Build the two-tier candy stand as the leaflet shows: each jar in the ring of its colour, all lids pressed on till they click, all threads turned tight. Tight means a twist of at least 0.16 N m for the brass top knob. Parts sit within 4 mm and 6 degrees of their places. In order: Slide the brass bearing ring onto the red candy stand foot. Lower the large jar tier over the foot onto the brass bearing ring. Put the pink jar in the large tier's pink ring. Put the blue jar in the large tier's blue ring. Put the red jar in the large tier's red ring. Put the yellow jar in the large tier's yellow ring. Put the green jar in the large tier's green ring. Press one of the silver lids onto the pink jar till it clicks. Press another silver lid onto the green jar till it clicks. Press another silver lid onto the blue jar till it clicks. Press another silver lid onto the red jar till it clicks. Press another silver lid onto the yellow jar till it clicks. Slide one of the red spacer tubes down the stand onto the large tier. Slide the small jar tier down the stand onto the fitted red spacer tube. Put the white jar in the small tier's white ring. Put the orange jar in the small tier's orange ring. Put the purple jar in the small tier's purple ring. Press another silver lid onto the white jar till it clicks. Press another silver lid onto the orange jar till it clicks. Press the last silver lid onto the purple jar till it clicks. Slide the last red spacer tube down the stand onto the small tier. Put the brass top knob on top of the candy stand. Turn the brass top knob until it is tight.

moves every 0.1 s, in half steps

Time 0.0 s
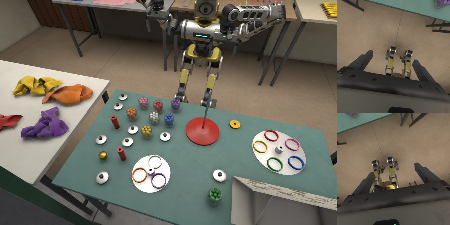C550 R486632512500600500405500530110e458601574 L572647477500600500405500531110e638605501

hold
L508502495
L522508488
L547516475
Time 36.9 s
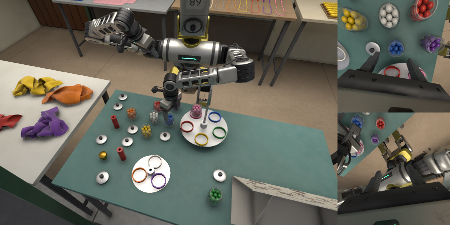C550 R480621441533587537425500566068e413607463 L501687405500600500561500579076e571615399

R497498501 L487514517500494500500
L496508507
hold
hold
hold
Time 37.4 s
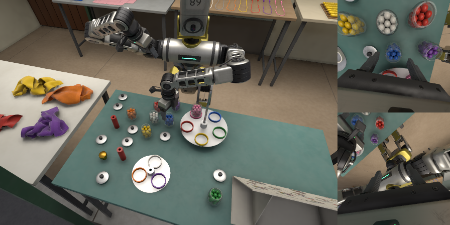C550 R479621441533587537425500566068e413607464 L500689407500600500559500581076e569616400

hold
L500514500
L500530500
L500544500500498500500e490514496
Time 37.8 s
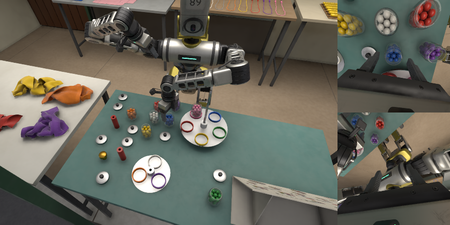C550 R479621441533587537425500566068e413607463 L500693407500600500558500581076e568617399

L498550499e490516496
L498542499
L500526500
L500512500
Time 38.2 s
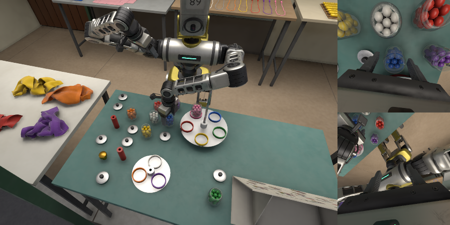C550 R479621442533587537425500566068e413606463 L499700407500600499558501582076e566620399

hold
hold
L503508502503500499475
hold
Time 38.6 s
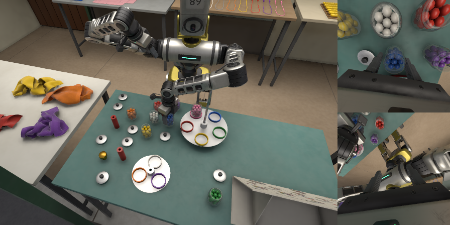C550 R479621442533587537425500566068e413607464 L499700407499600499558501582054e566620399

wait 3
L502508504503500499495
hold
hold
L505508503
R502494497
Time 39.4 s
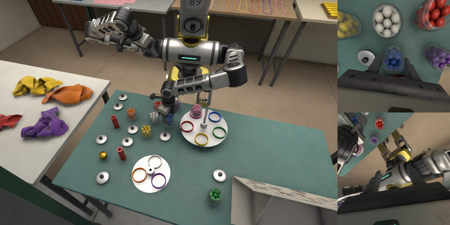C550 R479621442533587537425500566068e413607463 L499700407499600499558501582055e567620399

R502484497e500484500 L505510503e497498498
R502474497e499474502 Le493492496
R500470496e499468502 Le490486496
R498470499e499468502 Le490488496
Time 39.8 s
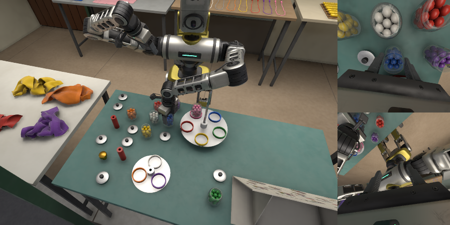C550 R479615441533587537425500566068e414602464 L499701407499600500558501582055e566618398

R500470500e499470502 L505508503e493490496
R501476498e497476501 L503506502e493492496
R500486500e497484501 L503506502
R500496500
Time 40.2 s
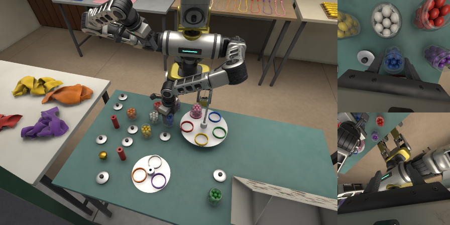C550 R479611441533587537425500566068e413596464 L499701407499600500558501582054e565615398

hold
hold
hold
L500500500500500500500
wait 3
L500500500500500500513
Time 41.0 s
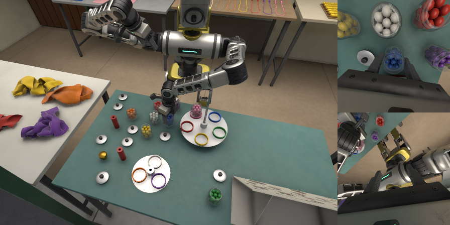C550 R479611441533587537425500566068e413596464 L499701407499600500558501582054e565615398

hold
hold
L500492500501500498500
L502478501502500497500
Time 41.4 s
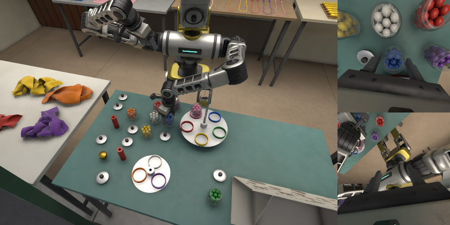C550 R479611441533587537425500566068e413596464 L499700407499600500558500582067e565615398

L503460502
L502442501
L500444500
L498462499500502500508
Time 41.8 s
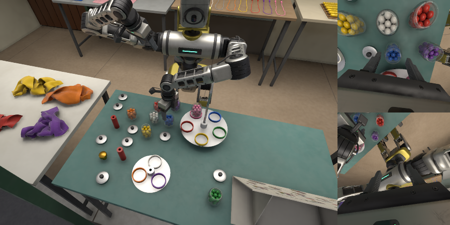C550 R479611441533587537425500566068e413596464 L499689407500600501558499582067e567610399

L498490499
L498512499
L500518500
hold
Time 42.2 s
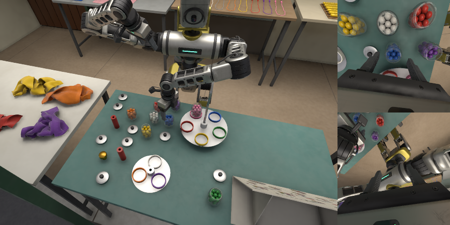C550 R479611441533587537425500566068e413596464 L499690407500600501559499581075e566610399

hold
hold
hold
L500514500
L500530500498500499500
